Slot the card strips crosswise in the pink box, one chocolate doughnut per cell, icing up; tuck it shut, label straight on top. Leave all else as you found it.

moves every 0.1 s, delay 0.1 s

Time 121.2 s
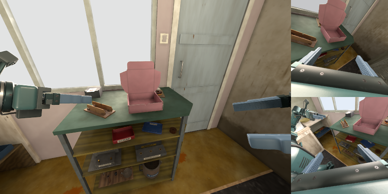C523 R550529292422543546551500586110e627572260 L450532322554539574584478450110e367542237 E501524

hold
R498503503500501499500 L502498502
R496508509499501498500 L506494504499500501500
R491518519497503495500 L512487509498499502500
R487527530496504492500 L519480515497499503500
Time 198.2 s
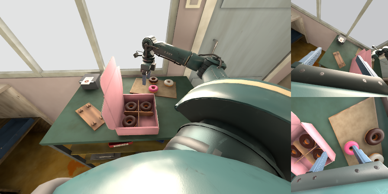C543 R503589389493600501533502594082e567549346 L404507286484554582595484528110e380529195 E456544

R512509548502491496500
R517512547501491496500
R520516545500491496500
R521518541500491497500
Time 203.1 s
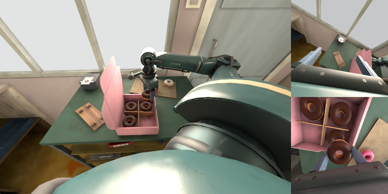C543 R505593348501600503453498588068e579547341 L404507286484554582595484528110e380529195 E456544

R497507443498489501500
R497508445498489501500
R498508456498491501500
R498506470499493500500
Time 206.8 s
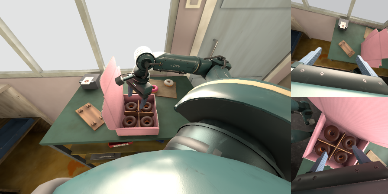C543 R489585335478598504434483573080e572548344 L397520294496577564600503502110e381528206 E456544

hold
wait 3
B500500497
B500502489
L500500500 B499503478
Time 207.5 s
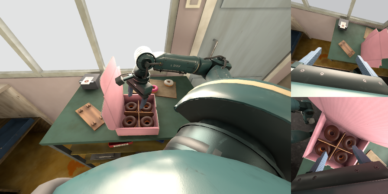C543 R489585335479598504434483573080e573548344 L397520294496577564600502503110e381529206 E456544

B498505465
B498507454
B498509443
L499500500 B497510435
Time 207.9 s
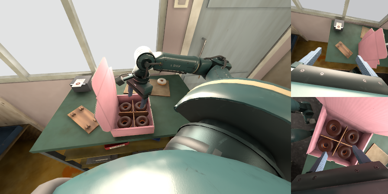C543 R489585335479598504434483573080e572548344 L397520294496577564600503503110e381529206 E456544

B497510428
B497511424
B497512420
B497512419
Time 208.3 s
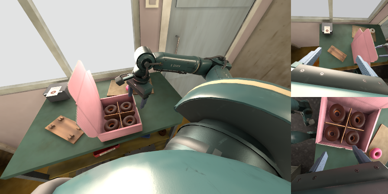C543 R489585335478598504434483573080e576548341 L397520294496577564600502503110e380528209 E456544

B497512419
B497511422
B497511427
B497510434
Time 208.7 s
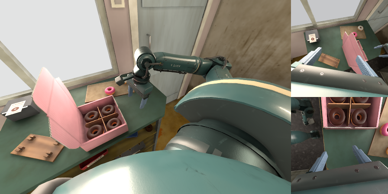C543 R489585335478598504434483573080e573548344 L397520294497577564600502503110e381528206 E456544

B497509441
B498507450
B498505461
B499504473
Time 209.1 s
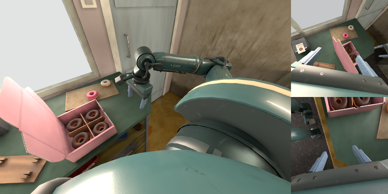C543 R489585335478598504434482573080e574548343 L397520294496577564600503503110e380528207 E456544

B499502485
hold
hold
hold
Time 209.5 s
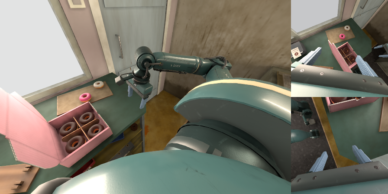C543 R489585335478598504434483573080e572548344 L397520294496577564600503503110e381528206 E456544

B500500499 E508499
E531498
E564497
E598495
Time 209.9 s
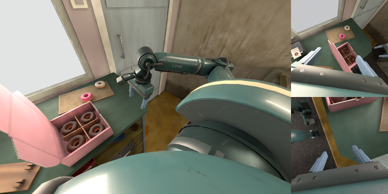C543 R495585335479598505438483577080e579548340 L401520300500577564600503497110e379529213 E460544

E623494
E634493
E628493
E607494
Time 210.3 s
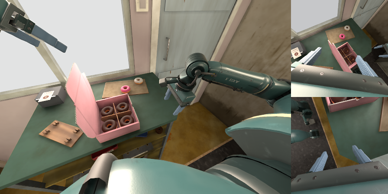C542 R538585329483598513475483595080e617549298 L438520335527577559590502456110e383529264 E484542

E572496
hold
hold
hold
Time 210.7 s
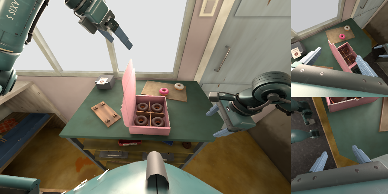C541 R571586308489598519511483598080e633549251 L480521351546577545568502426110e403529305 E505541

hold
hold
hold
R497501506501500500460
R493502515502500499460
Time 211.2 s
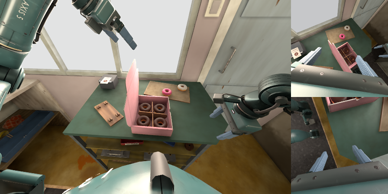C541 R573586307489598519513482598080e634550250 L483521351547577544566502425110e405529307 E506541

R488503528504501499460
R483504538505501499462
R479504544
R476505546503500500500
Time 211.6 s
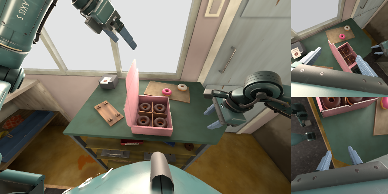C541 R568587317490597523514478597049e630553259 L483521351547577544566503425110e405529307 E506541

R474505545502500501500
R474505544500500501500
R473505543498499502500
R471506542498499503500
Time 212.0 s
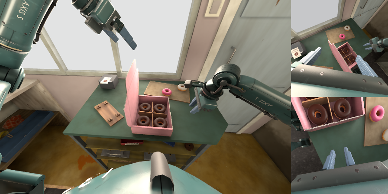C541 R557589338489596524514477596029e615558280 L483521351547577544566503425110e405529307 E506541

R469507540497499504500
R468507539495498505500
R467508538493497506500
R466509537493497506500
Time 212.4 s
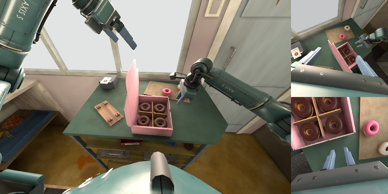C541 R546592353484597519513483598029e604559290 L483521351547577544566503425110e405529307 E506541

R465509534492497506500
R467508530492497507500
R474506523494498506500
R484504515497499504500
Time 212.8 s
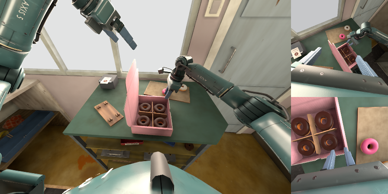C541 R530596368474596505509498600029e580556303 L483521351547577544566503425110e405529307 E506541

R492501507499499502500
R498500503
R500500501
hold
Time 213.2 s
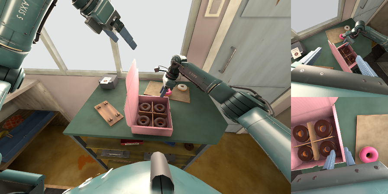C541 R527596371471596502508500600029e576555304 L483521351547577544566503425110e405529307 E506541

hold
R500505502
R499512504500501500500
R498521504
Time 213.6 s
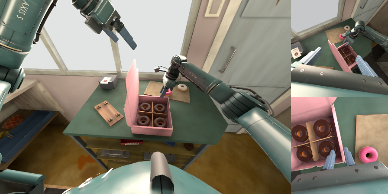C541 R527597371471596503509500600029e576556304 L483521351547577544566503425110e405529307 E506541

R499526503
R499524501
R500517500
R500508500
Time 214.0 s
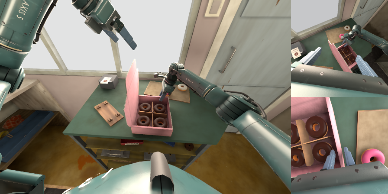C541 R527608372471596503509500600029e574560303 L483521351547577544566502425110e405529307 E506541

hold
hold
R500500500500500500480
hold
hold
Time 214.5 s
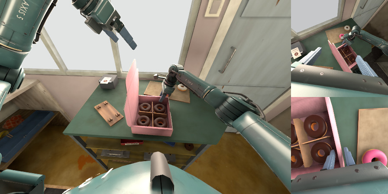C541 R527608373471596503509500600024e574560303 L483521351547577544566502425110e405529307 E506541

hold
hold
hold
hold
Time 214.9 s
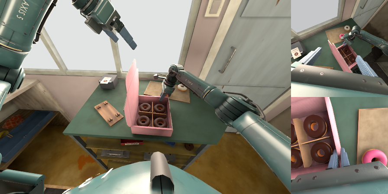C541 R527608373471596503509500600010e574560303 L483521351547577544566502425110e405529307 E506541

R500500500500500500497
hold
hold
hold
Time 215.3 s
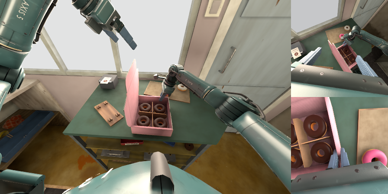C541 R527608373471596503509500600009e574560303 L483521351547577544566502425110e405529307 E506541

hold
R504500497500503500500
R510499493500507500500
R518499487500512500500
R524499483500517500500
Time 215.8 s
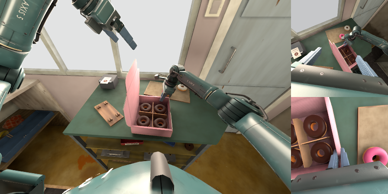C541 R529608371472596505516499599009e581562301 L483521351547577544566502425110e405529307 E506541

R526499480500519500500
R525499480499520500500
R524499479499520500500
R522499479500520501500
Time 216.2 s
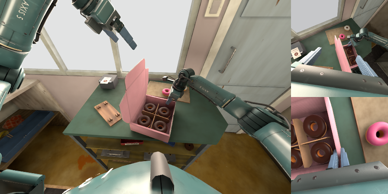C541 R539608364474596512539500592009e593565295 L483521351547577544566502425110e405529307 E506541

R520499479500520501500
R518499480500520500500
R515499480499520500500
R513499480500520501500
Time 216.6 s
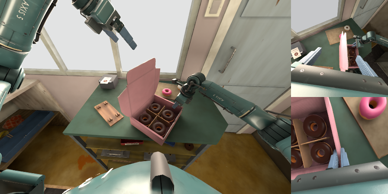C541 R548608354479596520567499575009e606567285 L483521351547577544566502425110e405529307 E506541

R512500480500520501500
R510500481500520500500
R507499482499520500500
R504499483500520500500
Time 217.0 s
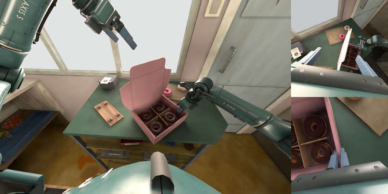C541 R552608347484596524583500555009e611568280 L483521351547577544566502425110e404529307 E506541

R502500483500520500500
R500499484500520501500
R498499486500520501500
R496499487500520500500
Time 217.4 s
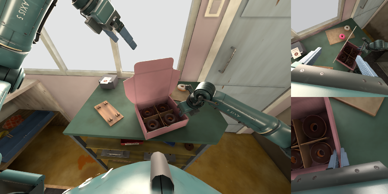C541 R554608339493596528597500525009e613570276 L483521351547577544566502425110e405529307 E506541

R493499489500519500500
R492500490500518500500
R493501493500514500500
R495501495500510500500
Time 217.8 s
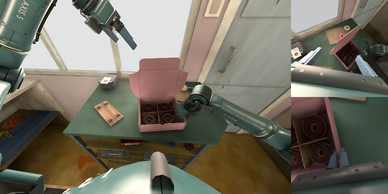C541 R551608335500596529600500502009e611572277 L483521351547577544566502425110e405529307 E506541

hold
hold
R501499500500500500500
hold
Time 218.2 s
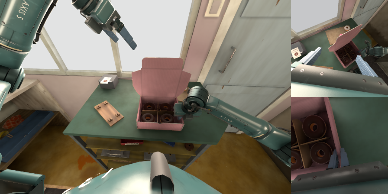C541 R550608334502596528600500493009e609573278 L483521351547577544566502425110e405529307 E506541

hold
hold
R500500500500500500519
hold
hold
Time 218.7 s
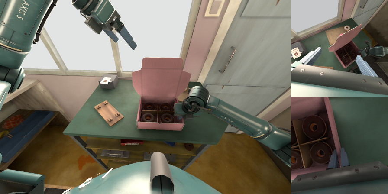C541 R550608334502596529600500493015e610573278 L483521351547577544566502425110e405529307 E506541

hold
hold
hold
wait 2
R500492500 L502501502499502502460
